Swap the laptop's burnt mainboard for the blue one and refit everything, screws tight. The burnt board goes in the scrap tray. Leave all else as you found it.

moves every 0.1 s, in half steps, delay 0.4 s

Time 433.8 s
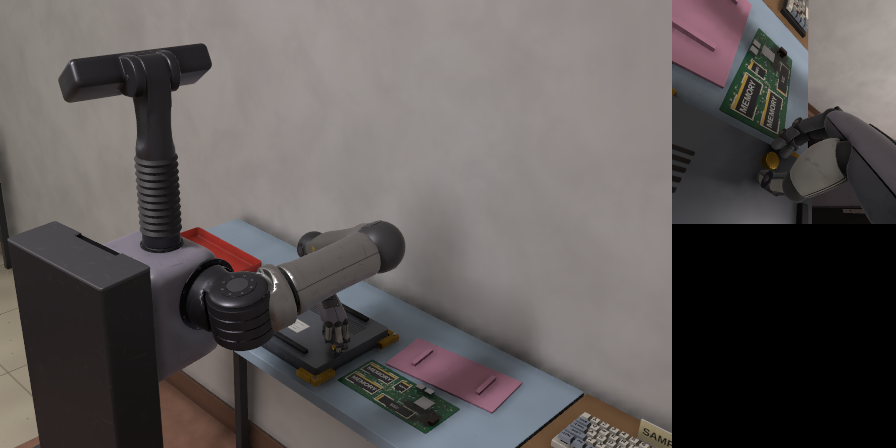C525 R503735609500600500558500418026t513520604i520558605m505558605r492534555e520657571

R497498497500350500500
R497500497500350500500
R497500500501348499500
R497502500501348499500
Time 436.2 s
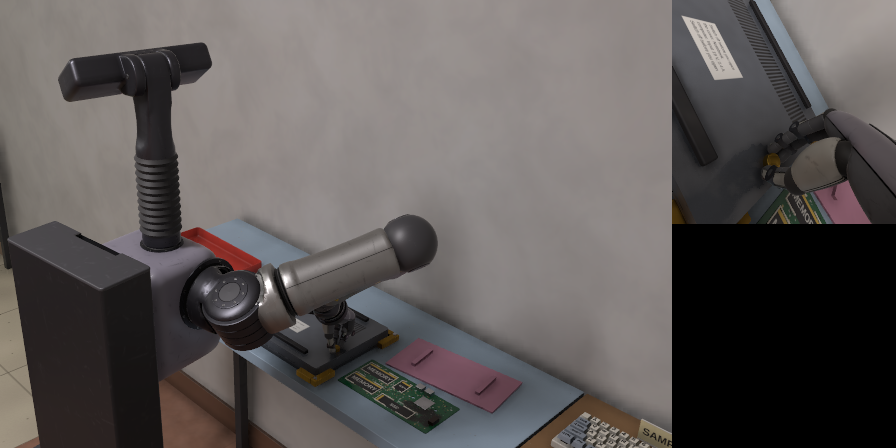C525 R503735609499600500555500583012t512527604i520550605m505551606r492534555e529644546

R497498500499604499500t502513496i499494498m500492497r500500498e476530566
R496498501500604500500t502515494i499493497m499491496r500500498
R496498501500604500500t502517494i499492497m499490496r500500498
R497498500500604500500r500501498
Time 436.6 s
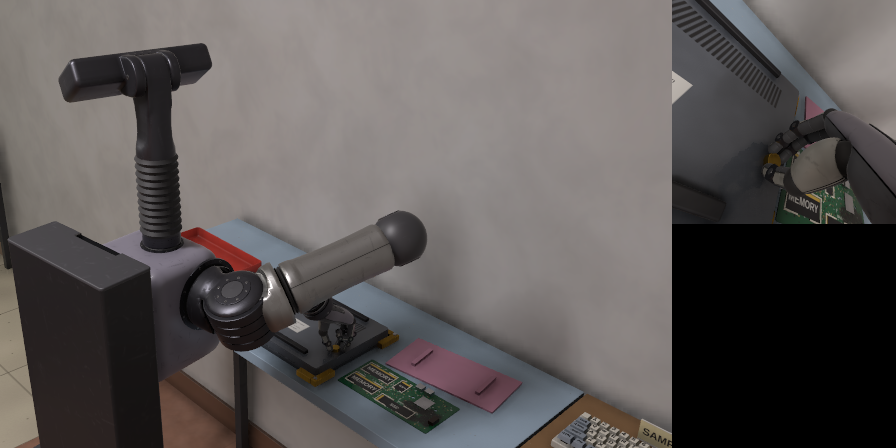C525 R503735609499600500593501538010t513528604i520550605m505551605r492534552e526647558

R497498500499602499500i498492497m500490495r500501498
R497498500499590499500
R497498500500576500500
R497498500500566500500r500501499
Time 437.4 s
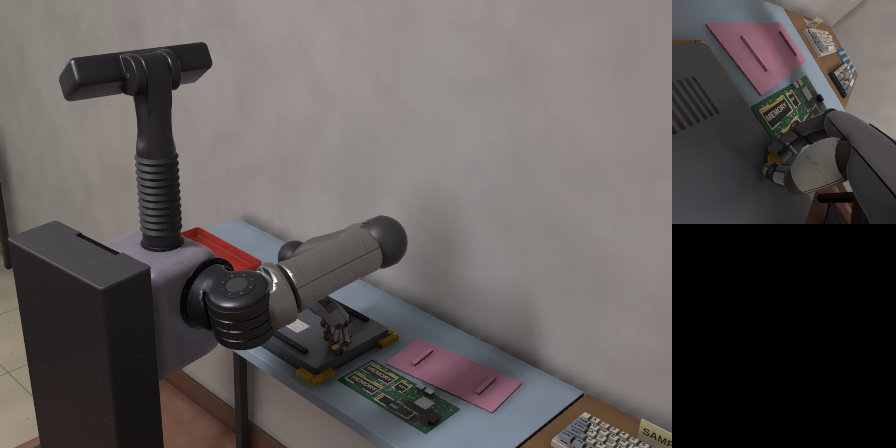C525 R503735609500600500577500436009t513528604i520550605m505551605r491535548e520657570

R499498501500560500500
R499498501500560500500t501511497
R497498500500560500500t502511496
R497500500500560500500t503513495i498493497m500490495
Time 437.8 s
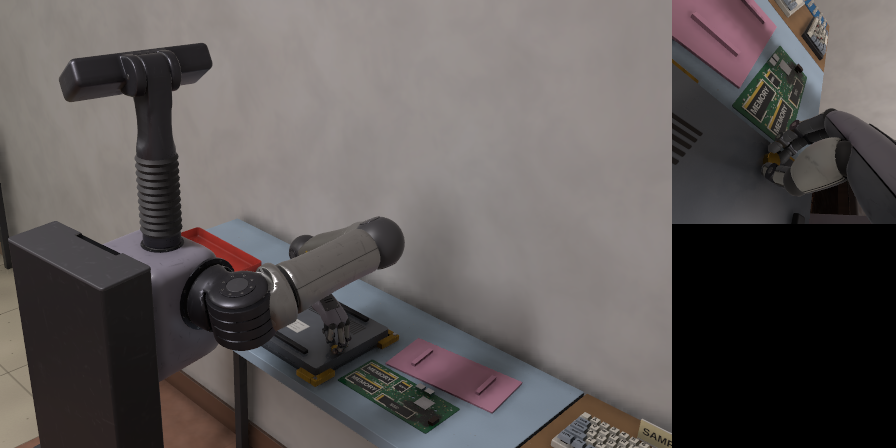C525 R503735609500600500550500413010t513528604i520550605m505551605r491536547e519657572

R496500501500562500500t504516494i498492497
R496498501500562500500m499489494
R497498503500560500500t505516494
R496498501500548500500
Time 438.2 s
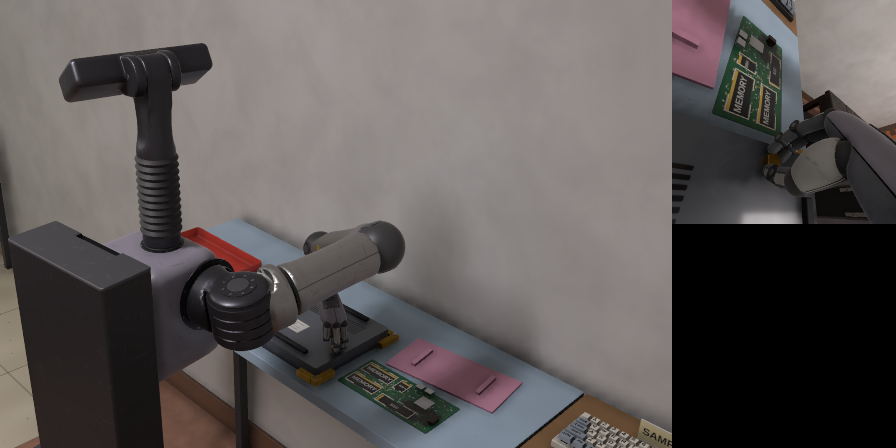C525 R503735609500600500517500402010t512528604i520550605m506551606r491536546e520660571

R496498501500534500500
R496498501500524500500
R497498500500522500500
R497498500501520499500
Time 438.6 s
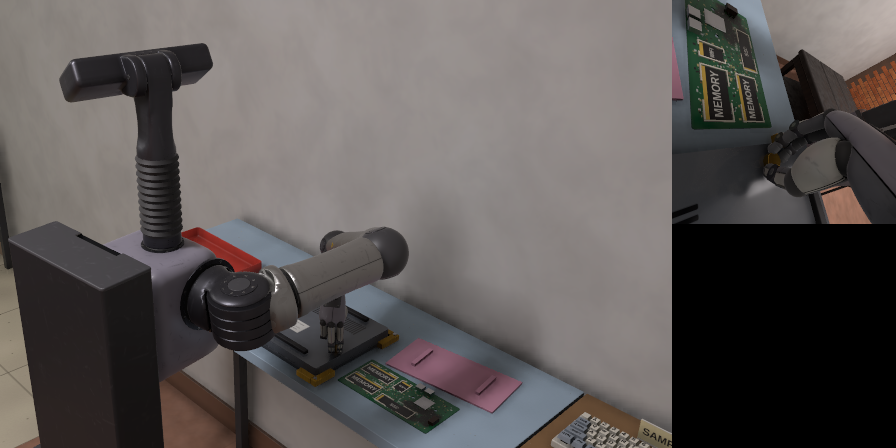C525 R503735610500600500484500401009t512529603i520550605m505551605r491536546e521661569

R497498500501522499500
R497498500501532499500
R497498500500546500500
R497498500500556500500t506516494i498491497
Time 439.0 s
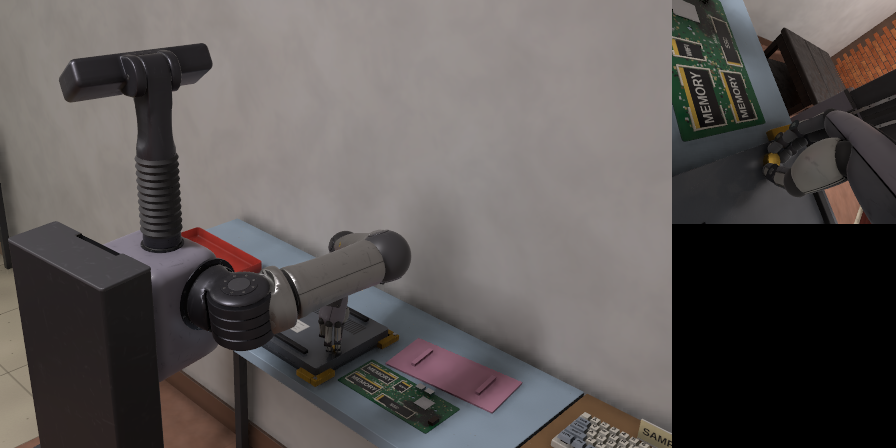C525 R503735609500600500470499405009t512529603i520550605m505551605r491536546e522662568

R497498500500558500500
R497498500500548500500
R496498501500536500500
R496498501500526500500e510512485
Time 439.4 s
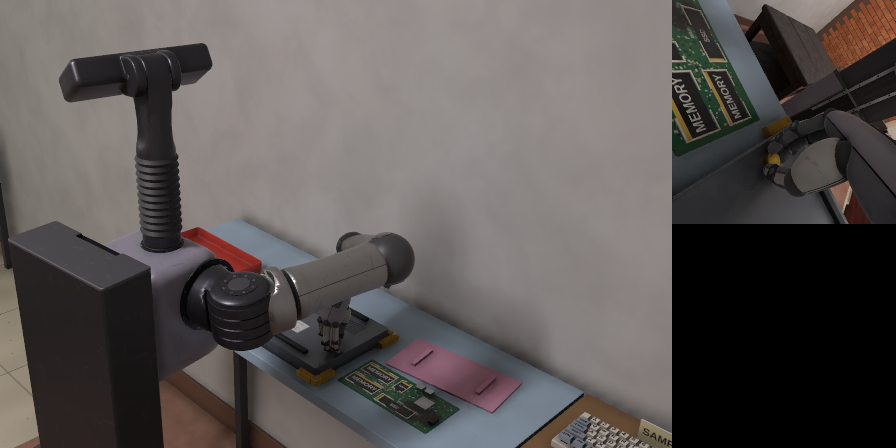C525 R503735609500600500450500414009t512529603i520550605m505551605r491536546e524662565

R496498501500522500500
R496500501500520500500
R496500501500520500500
R496500501500520500500
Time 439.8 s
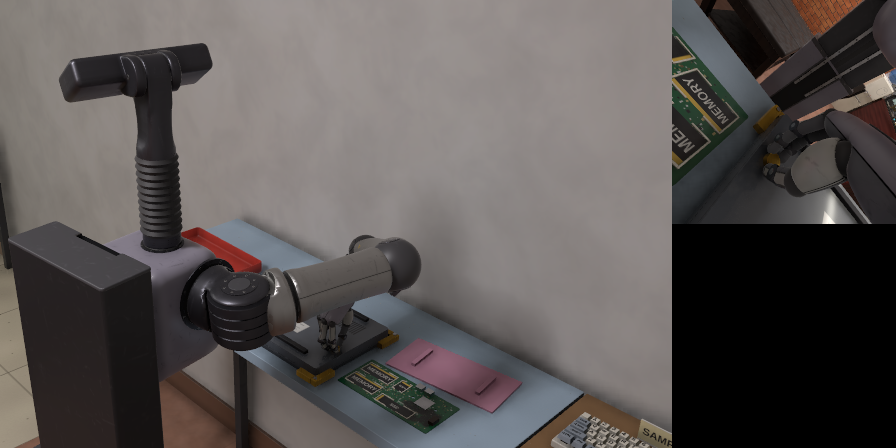C525 R503735609500600500431500428009t512529603i521549605m505551605r491536546e526663562

R497500503500520500500
R497498503500520500500t507516494
R496498501500522500500
R497498500500496500500
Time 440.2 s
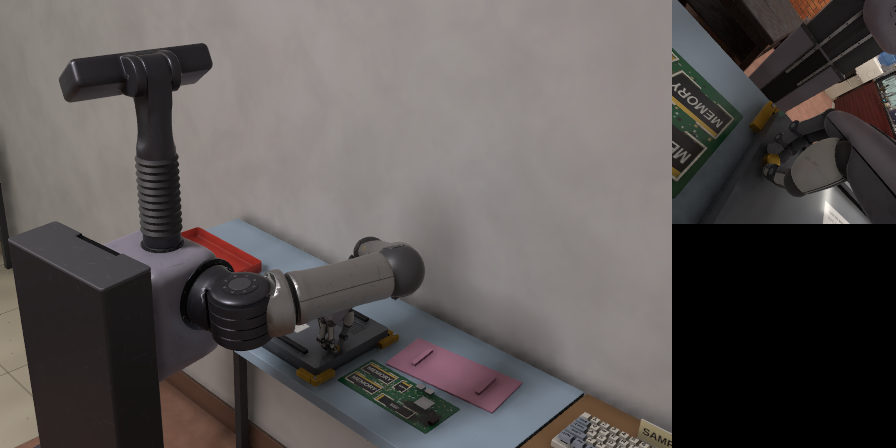C525 R503735609500600500423500437009t512528603i521549605m505551605r491536546e528664560

hold
hold
Rt508517494
hold
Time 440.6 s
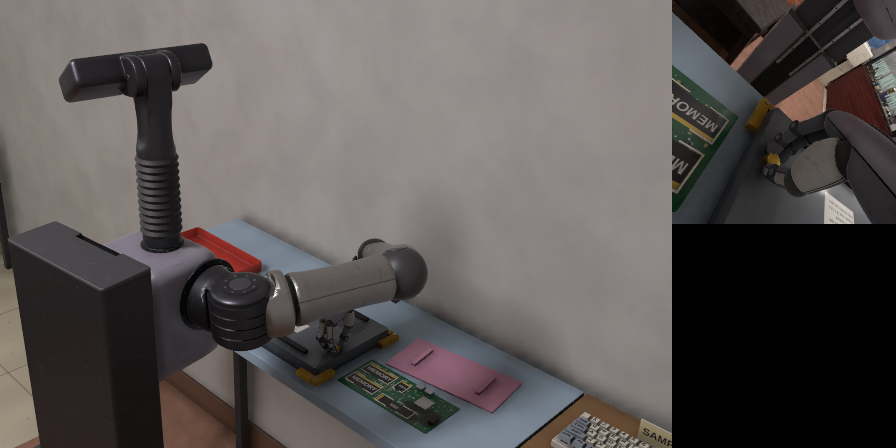C525 R503735609500600500417499444009t512529603i521549605m505551605r491536546e529664558

R497500500500504500500
R496500501501522499500
R496500501501542499500
R496500501501556499500
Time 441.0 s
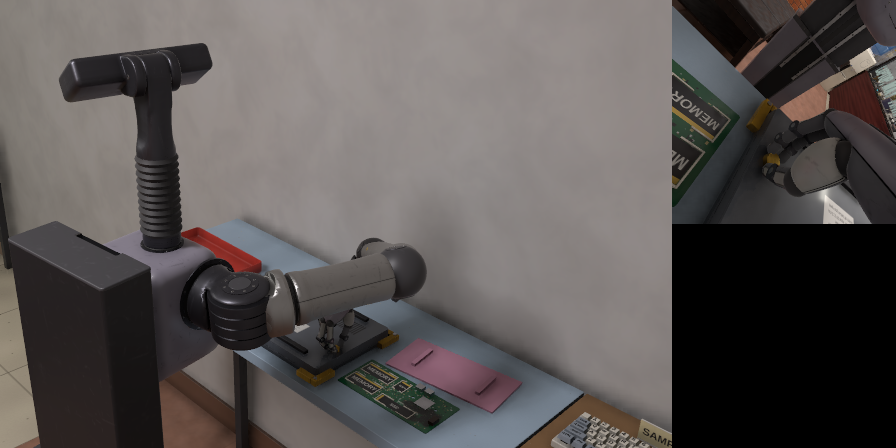C525 R503735609499600500420499440009t513529604i521549605m505551605r491536546e528664559

R496500501500560500500i497491496
R497500500500562500500
R497500500500558500500
R497500500500540500500
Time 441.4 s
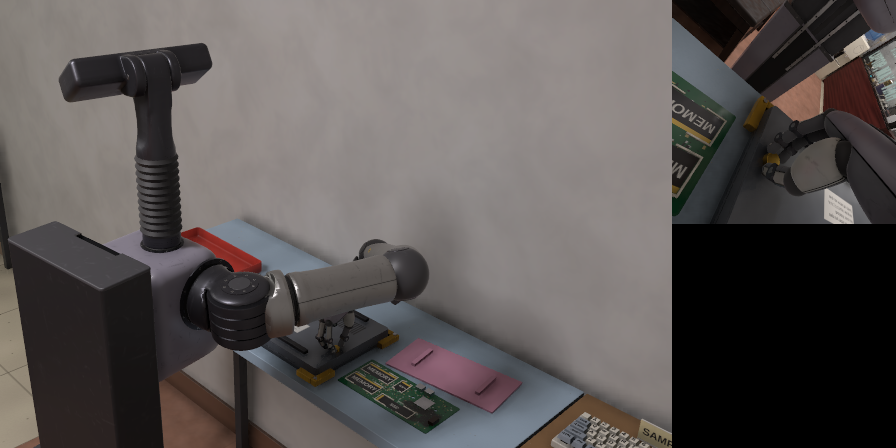C525 R503735609500600501411500455009t513528604i521549605m505550605r491536546e530664555

R497502500500522500500
Rt510517493m500491496
Rt508513495i498494498m500494497
R500506500t499506498i500499500m500497499r500499501
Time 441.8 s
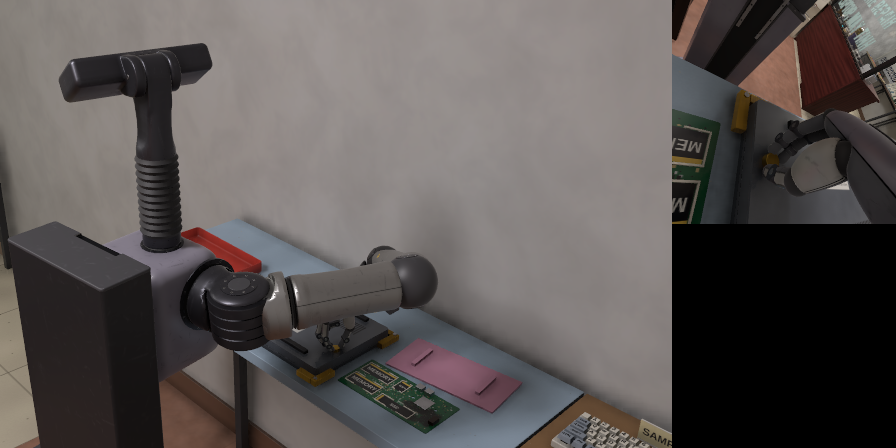C525 R503735609500600500401500485009t512528604i520549604m505550604r491536546e532663548

Rt499507498r500499502
R500506500499498499500t499505498i501500500m500498499
R500506500499494499500t498498500i500505501m500503500r500499504
R500504500499464499500t498491502i501509502m500508501r500498506
R499502499500422500500t498489502i501511502m500510501r500498506
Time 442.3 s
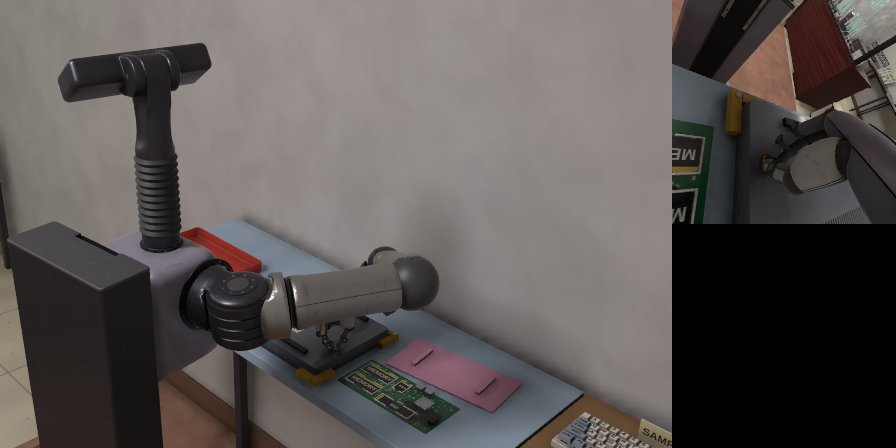C525 R503734609500600501401500489004t515532603i519547604m505548604r491536547e532663547

R499502501500384500500t498487502i501511502r500499504
R497502503500364500500t498487501i500504500r500500502
R497498503499358499500t499494500
R496496501499356499500t500499500
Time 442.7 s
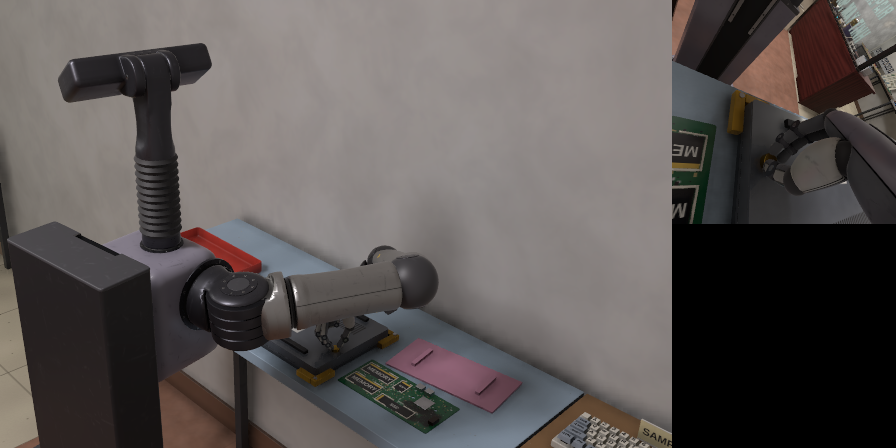C525 R503735609500600500404501474013t514529603i520554605m505555605r492534553e531663551

R497498500499358499500t500502500
R497500500499358499500
R497502500499358499500t500502500
R497502500499358499500e481478521
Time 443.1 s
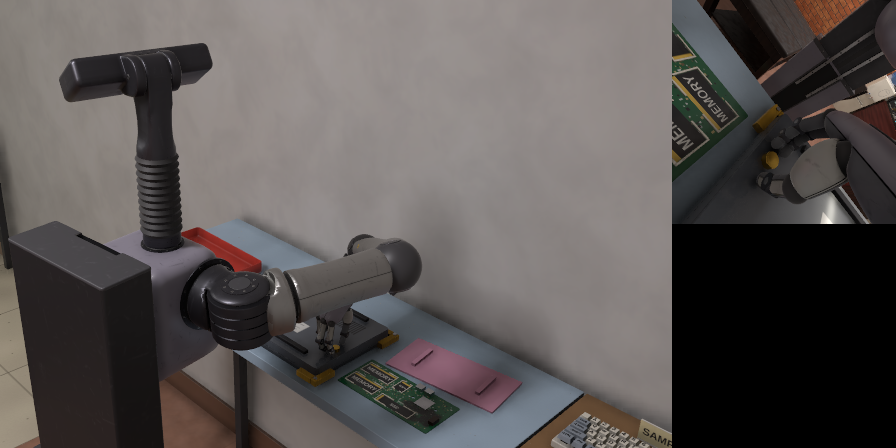C525 R503735610500600501451501413028t512518604i520558605m505558605r492534555e525663565

R496500499499386499500
R496500499499430499500
hold
R500500500500492500500
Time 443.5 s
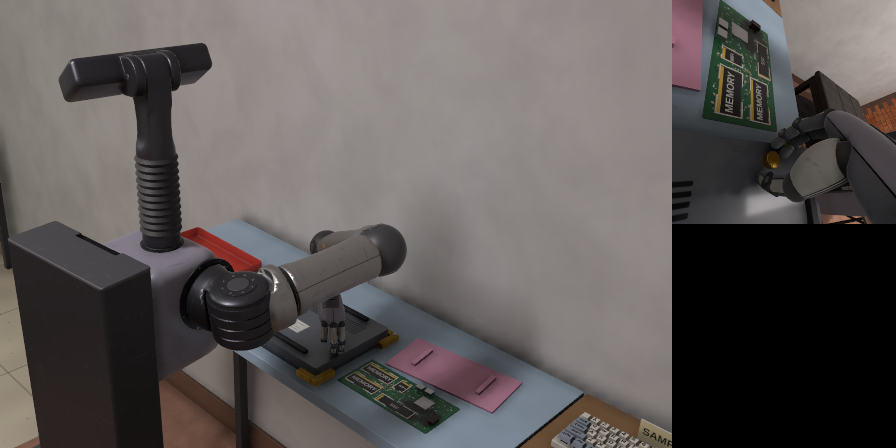C525 R503735610500600501530500405026t512520604i520558605m505558605r492534555e520659571

hold
hold
R499500499500504500500t500504500i500495500m500495500
R500500500499506501500
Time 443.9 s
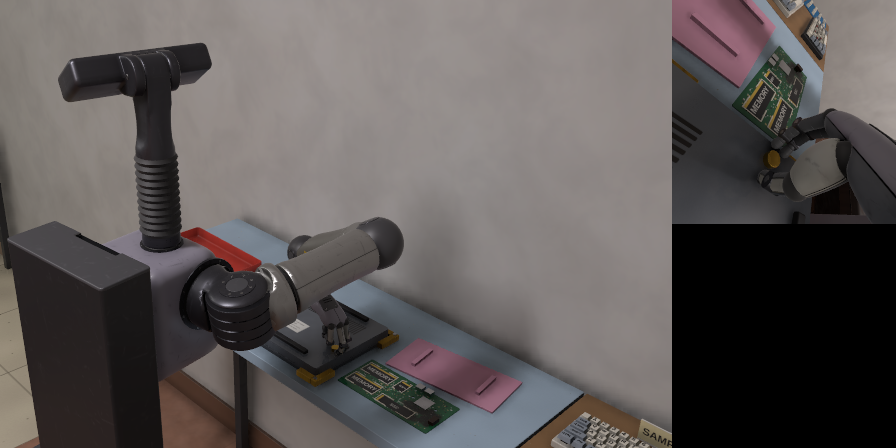C525 R502735610501600500558500418025t513521604i520558605m505558605r492534555e519657572

R500500500499510501500t500504500i500495500
R500500500500510500500t500504500i500495500m500495500
R499500499500510500500t500504500i500495500m500495500
R497500500500512500500t500504500i500494500m500495500
R497500500500526500500t500504500i500500499m500501500
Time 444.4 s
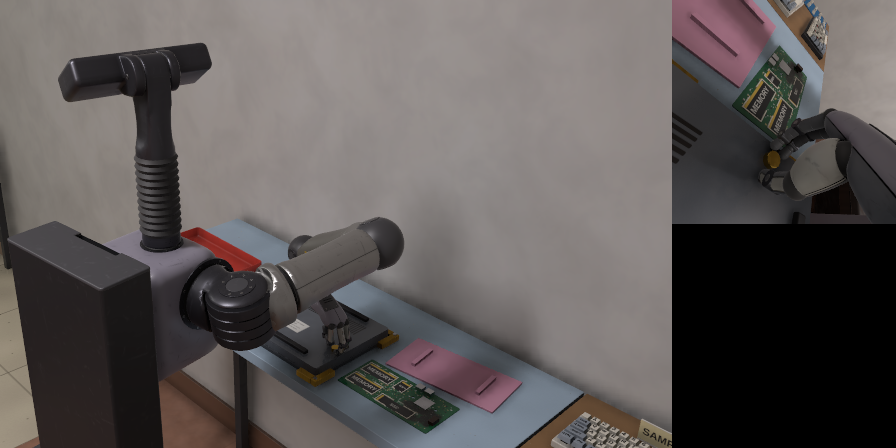C525 R503735610500600500556500417019t512523604i520554605m505554605r492534555e519658572

R497500503500542500500t501504499i499497499m500498499
R497500503500554500500t501511496i498494498m500494497r500500498
R499500501500560500500t503517493i498489496m500490495
R497500500500560500500t503518493i498489496m499489495r500500497
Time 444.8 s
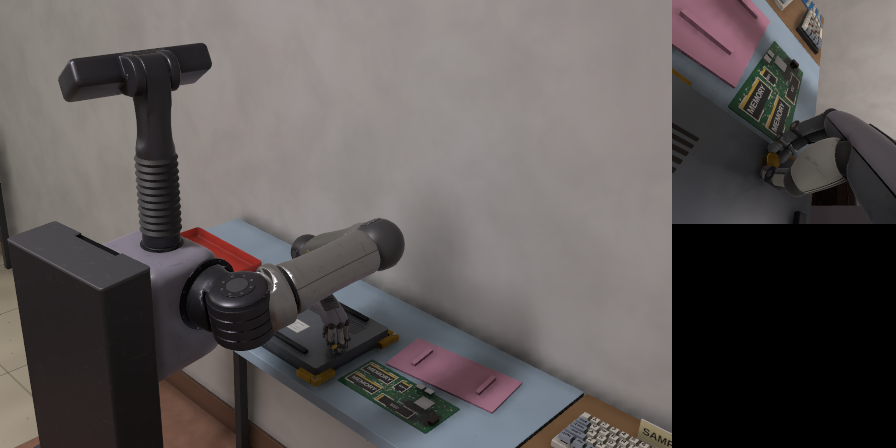C525 R503735609500600500551500414013t512526605i521551606m505551606r492534555e519658572

R497500500500562500500t504517494
R497500500500562500500r500500498
R497500500500560500500t507516494r500500498
R497500500500548500500r500500498
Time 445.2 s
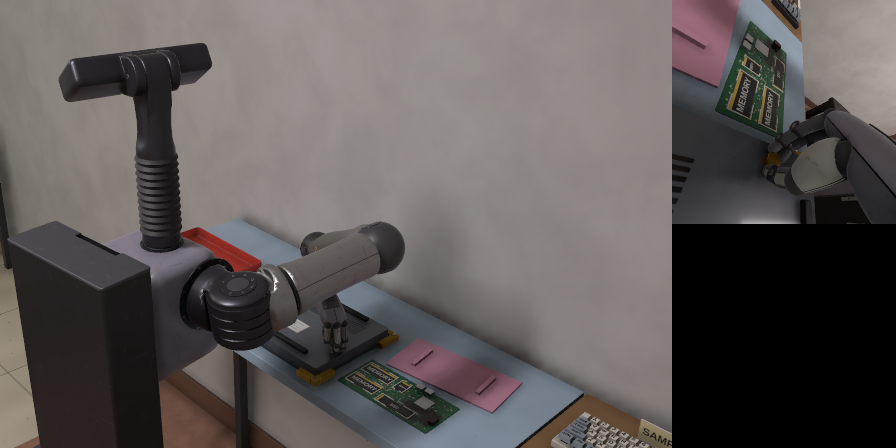C525 R503735609500600500523500403010t511528604i520550605m506551605r492534553e520660571

R496498501500536500500
R496498501500526500500t509517494r500501498
R497498500500498500500
Rt510516494r500501498
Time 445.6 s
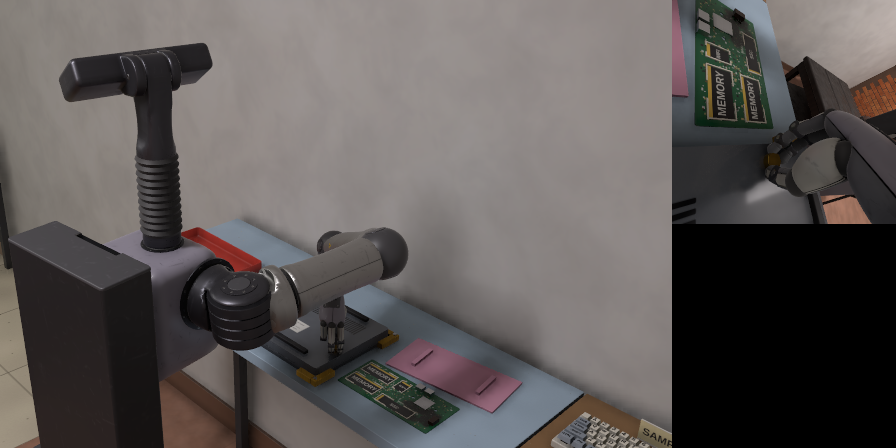C525 R503736609500600500488500401008t508529603i520549605m504550605r492534551e522662569

hold
hold
Rt511516494i497490496r500501499
hold
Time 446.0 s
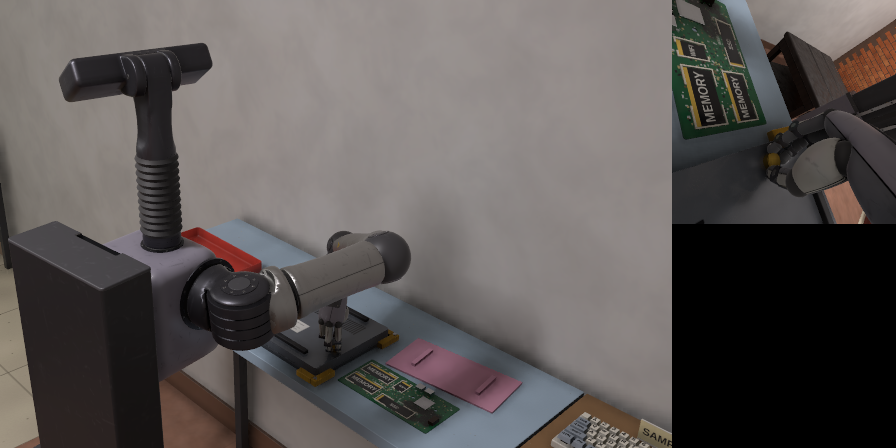C525 R503735609500600499478499402008t508529603i521549605m504550605r492535549e522662569

R497498500501516499500
R497500500501536499500
R497500500501552499500
R497500500500560500500t512517494
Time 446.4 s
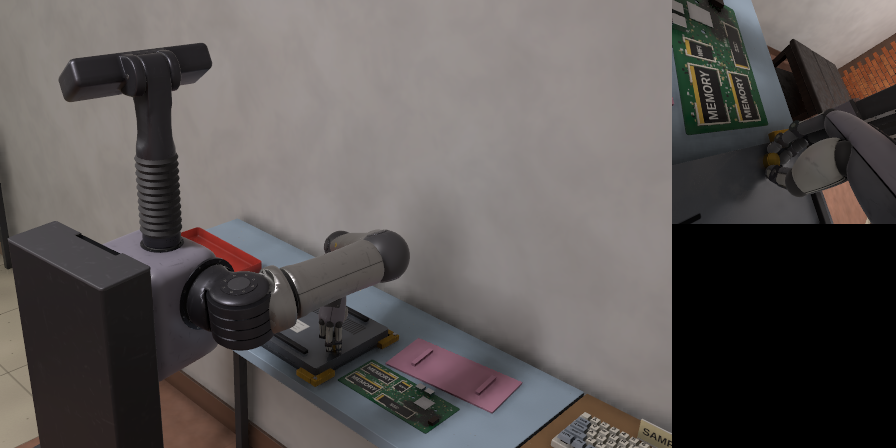C525 R503735609500600499482499402008t509529603i520550605m504550605r491536547e522662569

R497500500500562500500
R500500500500562500500
R501500499500546500500t513516493i497487495m501495497
R503500497500528500500
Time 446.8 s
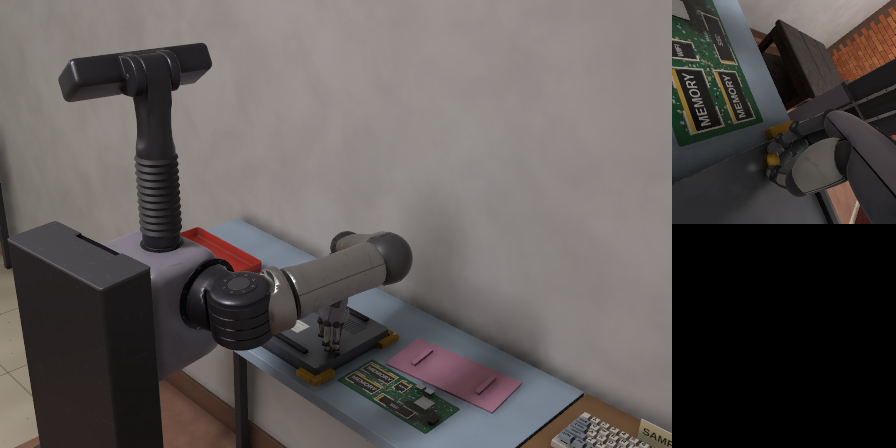C525 R503735609500600500460500409007t508530603i520550605m504548604r491536547e523663567

Rt513515494m500498499
Rt504514495i498488496m500495498
hold
hold
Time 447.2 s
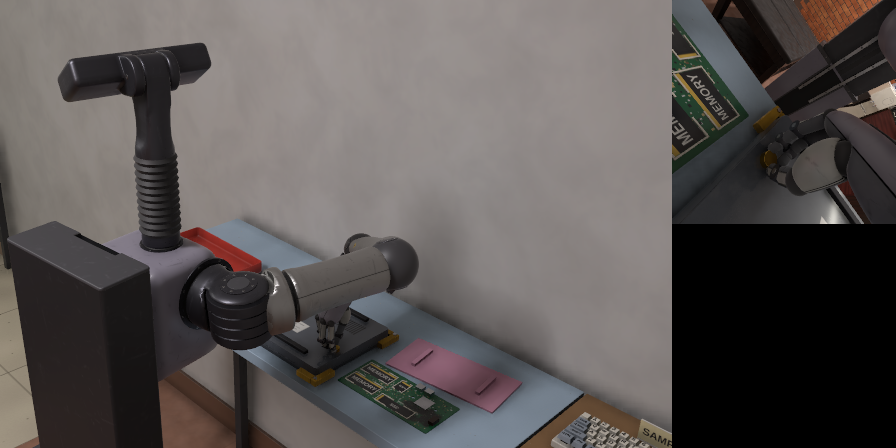C525 R502735610500600500436500423003t510533602i520551605m505545603r491536547e526663563

R503504497499496499500t502508497i499493498m500497499
R503502497499494499500t500501500i500499500m500499500
R503502497499492499500t500499500i500501500m500501500
R503500497500486500500t500497500i499502500m500503500
R503500497500454500500t500495500i499503499m500505500
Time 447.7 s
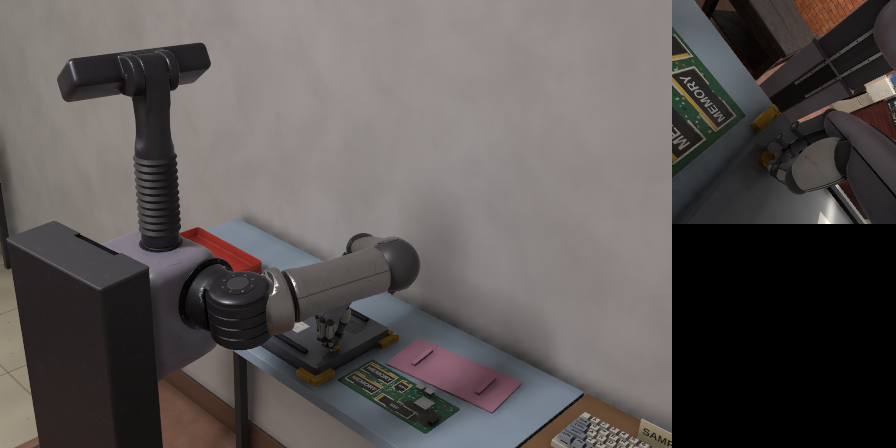C525 R502735610500600501434500425001t511534602i520550606m505545603r491536547e526663563

R503500497500418500500t500491501i499506500m500509501r500499501
R501500496499392499500t501487502i500507499m500513502r500499504
R501500496499380499500t502489502m501515503r500498505
R499502499499378499500t502494501i501501499m501507501r500499505
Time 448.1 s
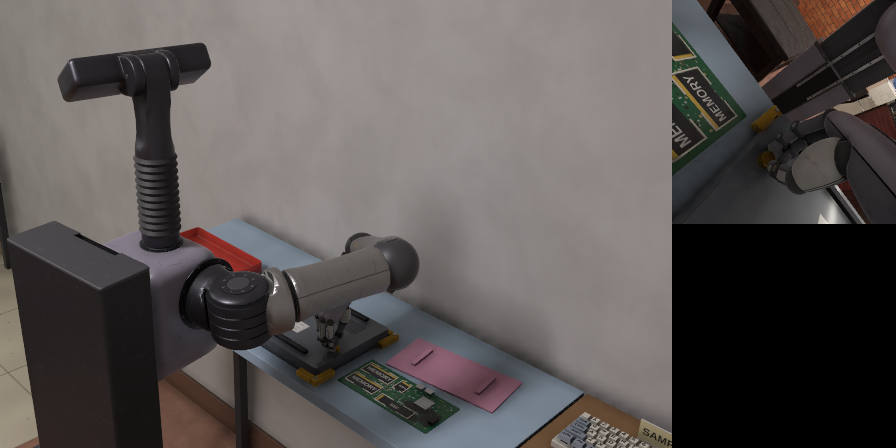C525 R502735610500600500438500421004t511533602i520553606m505545603r491536547e525663564

R497502500499384499500i500499501m500502501r500499504
R497502500499416499500i500499500m500499500r500500503
R497500500i500499500r500500502
Rm500499500
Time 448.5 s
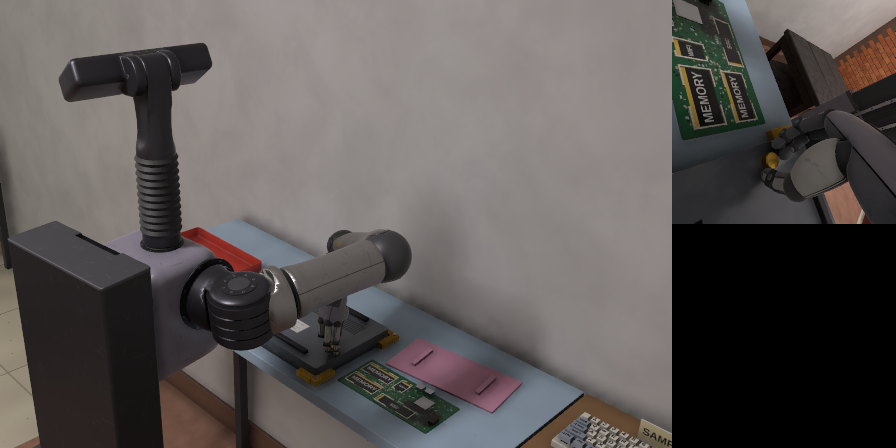C525 R503735609500600501492501400026t512521604i520560605m505559605r492534551e521660570

Rr500500501
hold
R499498499500500500500t500505500i500498500m500498500
Rt501512498i499495499m500494498r500500498
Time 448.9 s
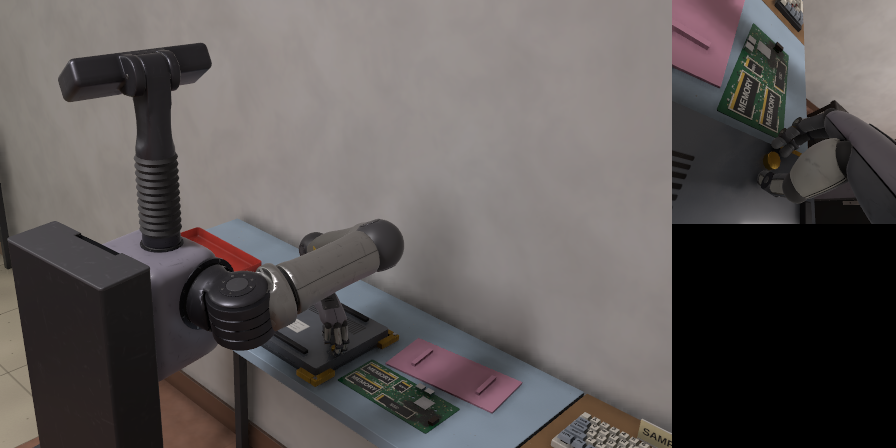C525 R503735609500600500537500407027t513520604i520558605m505559605r492534555e519658572

Rt500500501i500501500m500501500r500501500
R499500501500502500500t500502501i500497501m500496501r500500501
R499500501500504500500t500496501m500497501r500500501
R499500501500506500500t500498500i500496500
R500500500500508500500i500493500m500494500
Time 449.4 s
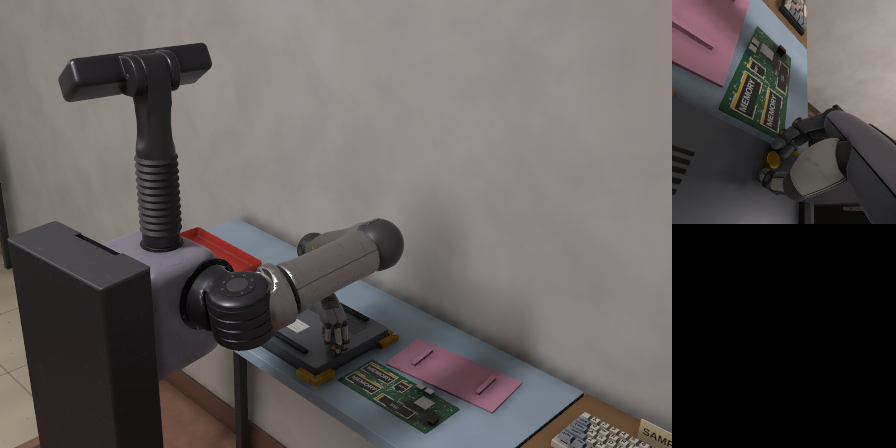C525 R503735609500600500537500407017t513526603i519556605m505555604r492534555e519658572

R499500499500508500500m500495500
R497500500500508500500i500494500m500500499
R499500501500508500500t500505499i500497498m500497498
R497500503500510500500t501513497i499494497m500494497r500500498
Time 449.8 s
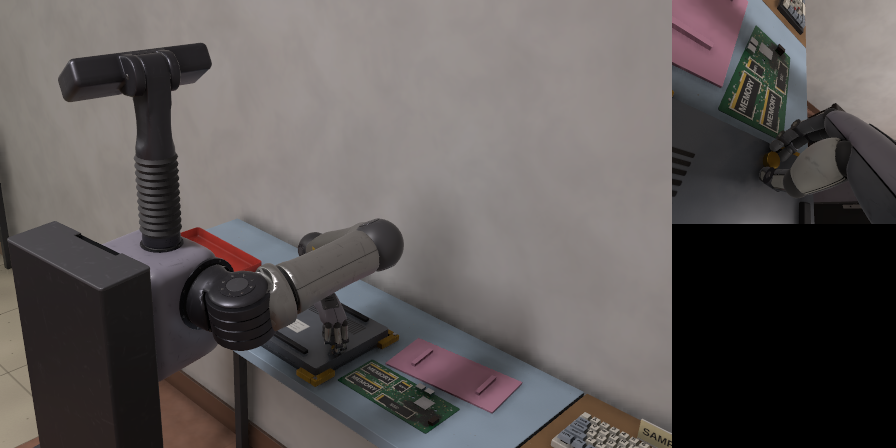C525 R503735610500600500535500406018t513523604i520554606m505553605r492534556e519658572

R497500503500514500500t502520494i498490496m499490496
R497500503501522499500t502518494i498490496m499490496r500500497
R499500501501528499500t502517494i498489496m499489496
R497500500501532501500m500489495r500500498
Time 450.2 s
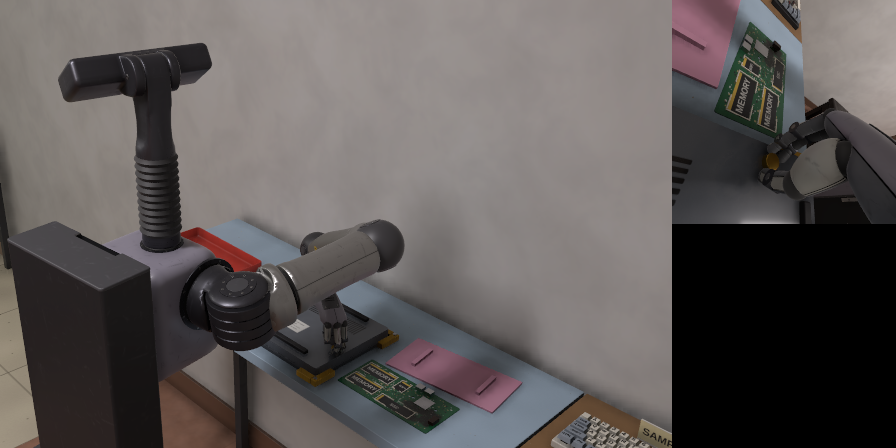C525 R503735609500600500531500405014t513524604i520550606m505551605r492534555e519659572

R497500500501534501500r500500498
R496500501500536500500r500500498
R497500503500530500500
Rm499488494r500500498
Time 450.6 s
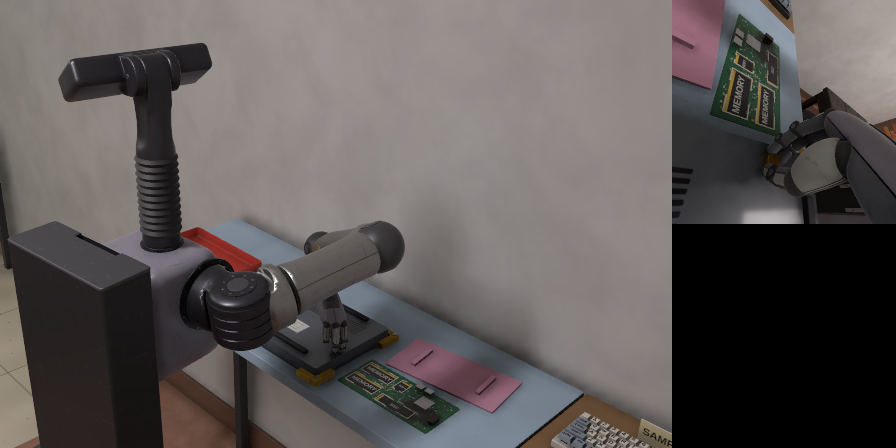C525 R503735609501600500519500402009t512528604i520549605m505550605r492534552e520660571

hold
R496500501t506517494r500501498
hold
hold
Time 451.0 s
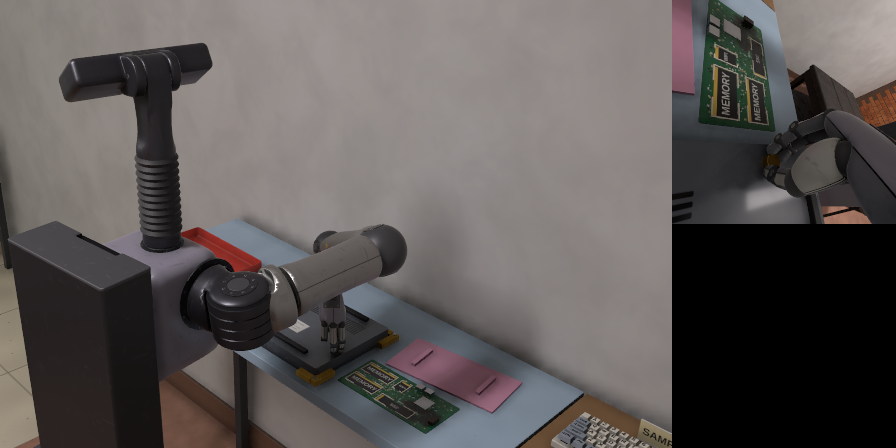C525 R503735609500600500500500400009t510528603i521548605m506551605r492534550e521661570

R496500501500508500500e503508497
R496500501500516500500t507517494m499487494r500501499e504510496
R496500501500524500500
R496500501500526500500
R496500501500526500500
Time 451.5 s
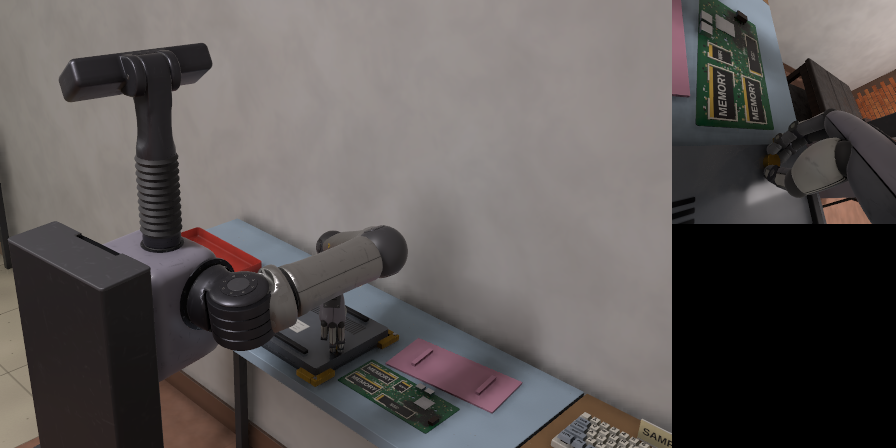C525 R503735609500600500498500400009t510528603i521548605m506551605r492535548e521661570

R497500500500524500500t508517494
R496500501500518500500
Rt509517493
R496500501
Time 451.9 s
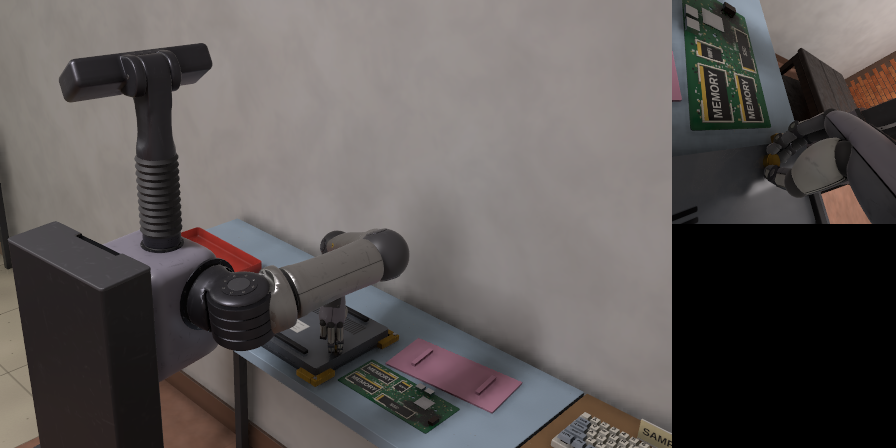C525 R503735609500600500486500401009t510528603i521548605m506551605r492536547e522662569

hold
hold
R497498500t510517494m499486493
hold
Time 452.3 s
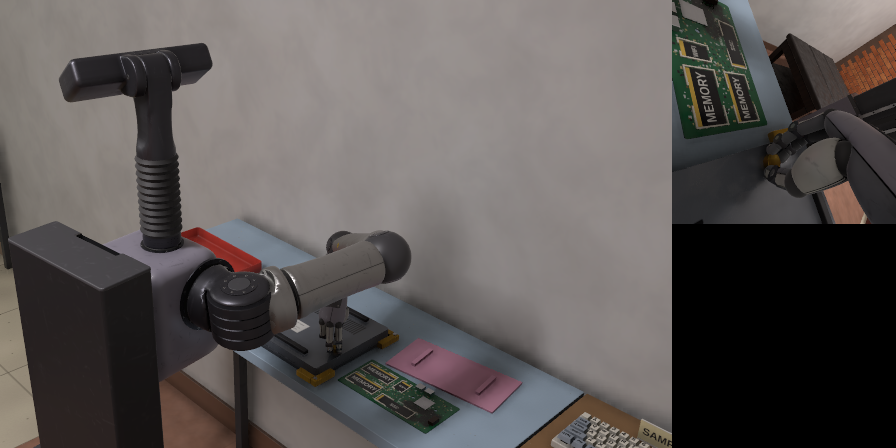C525 R503735609500600500477500403009t510528603i521548605m506551605r492536547e522662568

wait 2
Rt506511497i498495498m499492496
Rt501502500i500499500m500499500
Rt500499500i500501500m500501500
Rt500498500i500502500m500503500
Rt500497500i500503500m500503500
Rt501494500i500508500m500506500r500499501
Rt501494501i500510500m500506500r500499504
Ri499507500r500498505
Rt501498500m499502499r500499505
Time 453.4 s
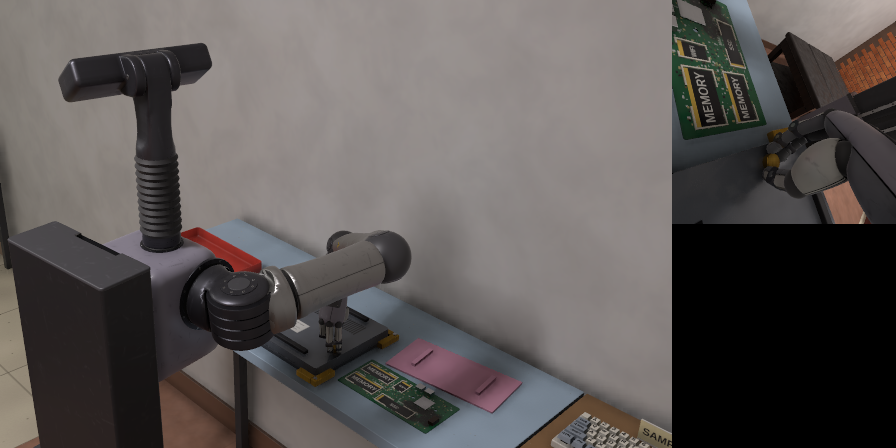C525 R503735609500600500477500403014t510526604i521550605m506553606r492536547e522662568

Rt501499500m499501500r500499504
R497494500r500500503
R497484500
R499470501
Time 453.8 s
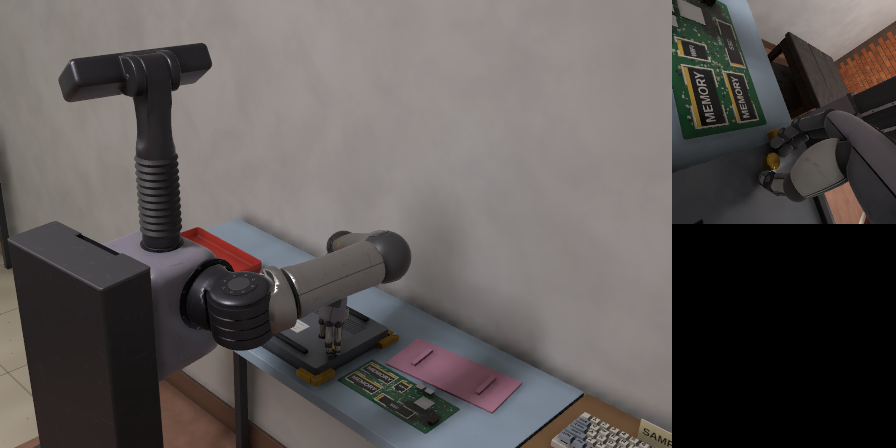C525 R503735609500600500477500403027t511520605i521559605m506559606r492534551e522662568

R499458501r500500501
R497458500
R497470500
hold
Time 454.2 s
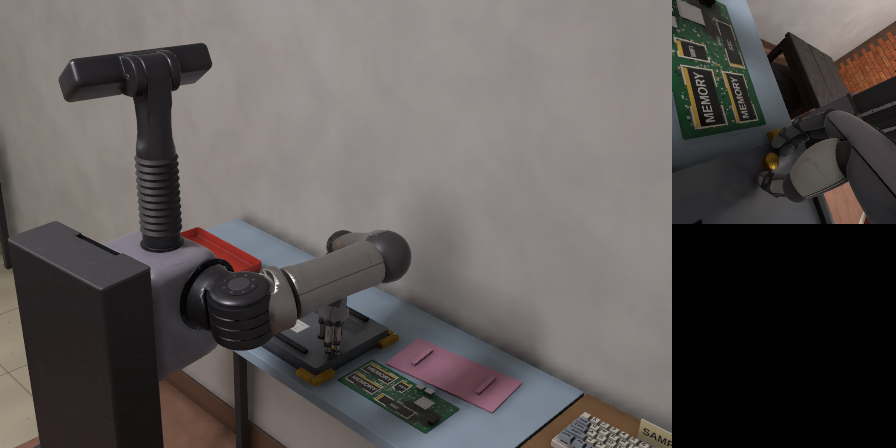C525 R503734609500600500477500403028t512519604i520559605m505560606r492534555e522661568

hold
hold
hold
Rt500498501i499503501m500498499
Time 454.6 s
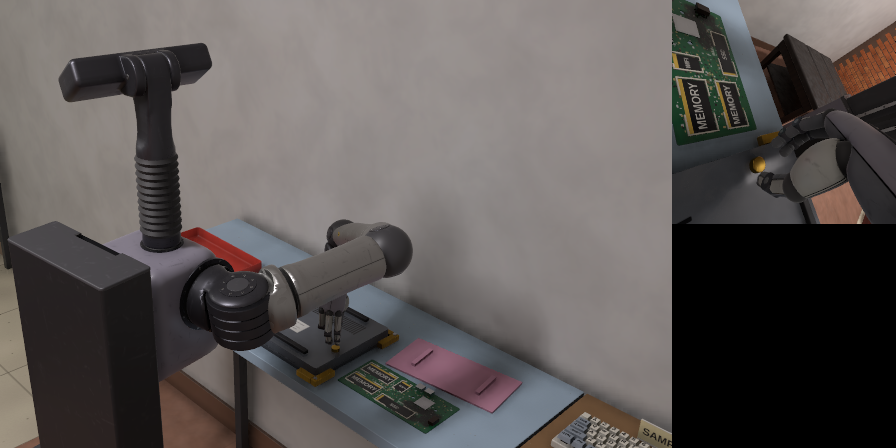C525 R503728609500600500477500403028t512519604i520559605m505560606r492534556e523658567

Rt500490502i498512502m499487491
Rt500480501i496522501m499481478
Rt500475498i494524498m500480464
Rt501480497i495517496m501489471
Rm501498482
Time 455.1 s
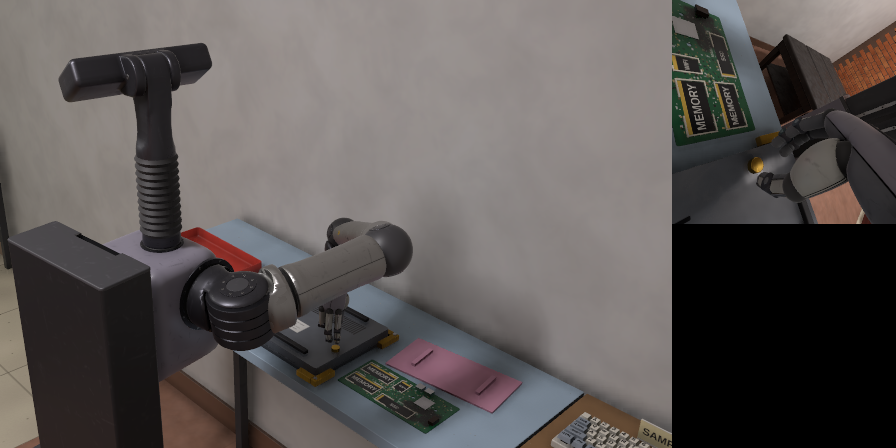C525 R503728610500600500477500403031t512516605i519564606m505556603r492534556e523658567

Rm500499493
Ri499503499m500500495
R499498499t500501500i499498500
R513500490501490499500t500508500i499491495
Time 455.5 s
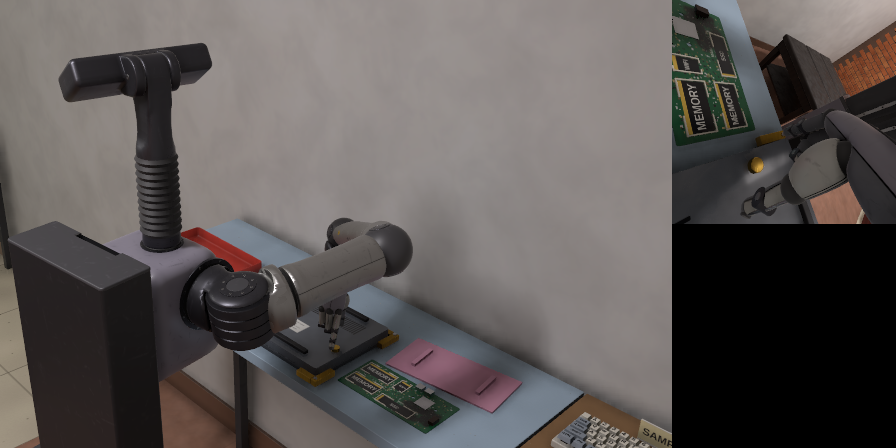C525 R503728610500600500477500403058t513491604i514586605m505537567r492534556e523658567

R533502479501476499500t500512497i500487491
R561504465500458500500t500514490i500488486
R582506452500444500500t500513487i500492490
R604506440499430499500t500509490i500497495e524468445
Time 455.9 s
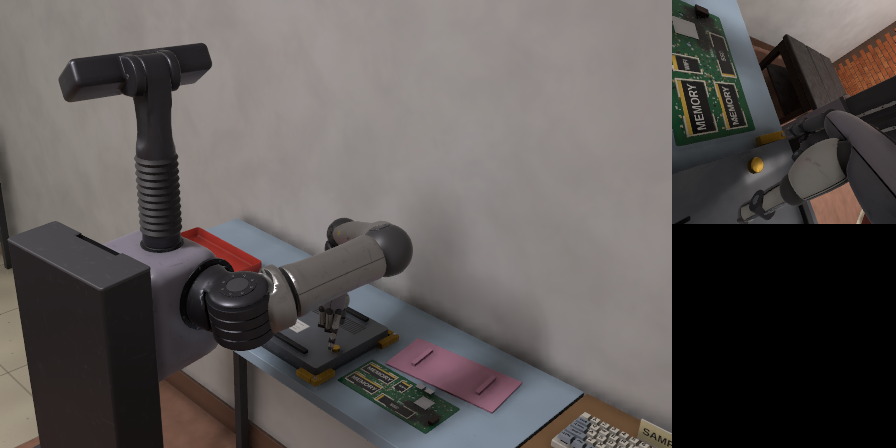C525 R503728609500600500478500403054t513492604i513582605m505537563r492534556e523658567

R616508433499420499500t499504495i500498499e527464431
R624508429499416499500t499500500i500498500
R625510427499414499500t500500499i500499500
R618508432500418500500
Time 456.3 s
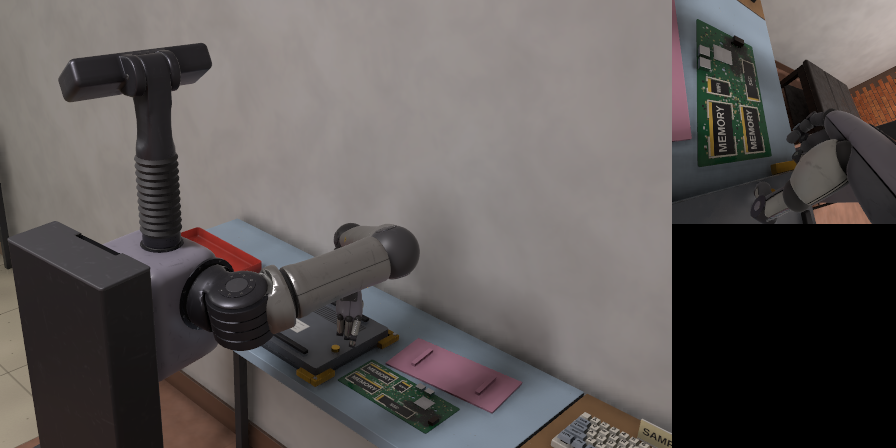C525 R516729602500600501506501400031t513509592i513568592m505537563r492534556e526656560

R606508440500426500500
R575516457500446500500
R545528475499466499500
R518526490
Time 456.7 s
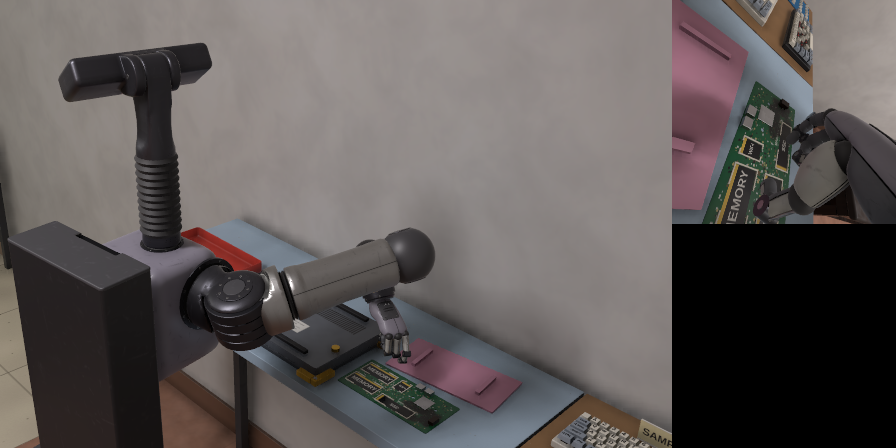C525 R537731591500600500552500414029t513510591i513567592m505537563r492534556e531651546

R506516497
hold
hold
hold
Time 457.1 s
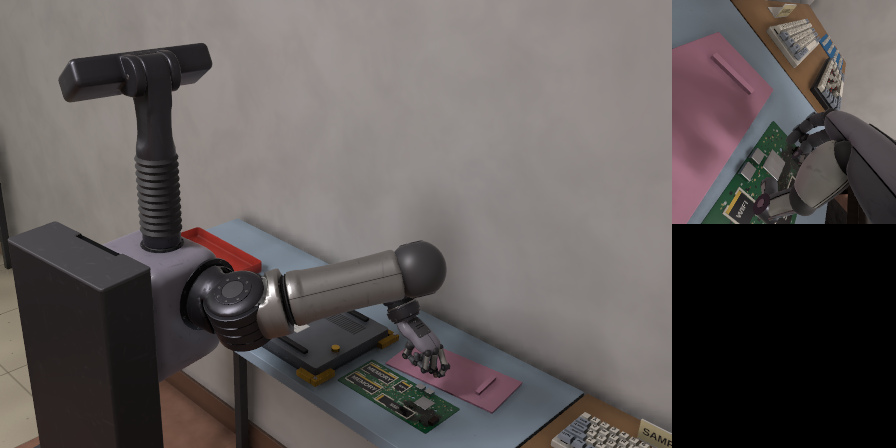C525 R547735585500600500571500430029t513511591i513567592m505537563r492534556e533652538

R497518500
R499536501
R499548501
R499544501
R499536501
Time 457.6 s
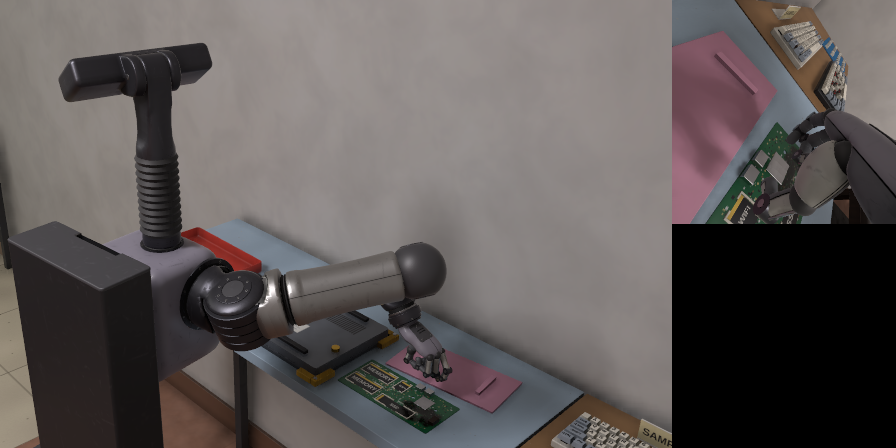C525 R547736585500600500571500430029t513511591i513567592m505537563r492534556e533652538

R497528500
R497518500
hold
hold
